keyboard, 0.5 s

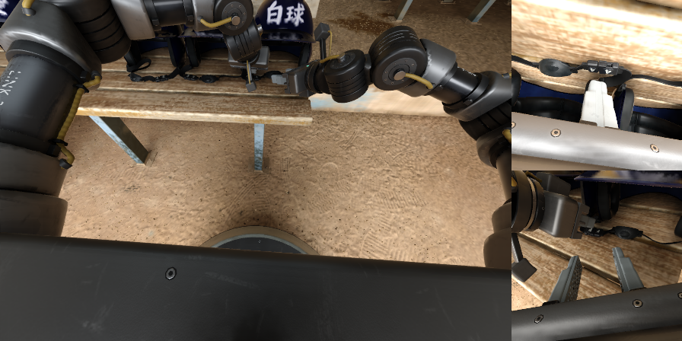R 78 311 505, -50 44 74, 83 0 56, 42. L -8 351 608, 11 73 67, -99 0 16, 0. Head 4 59. Camera 395, 0 86 52, 100 0 0

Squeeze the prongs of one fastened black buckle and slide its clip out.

L> d4 f23 w18 e3
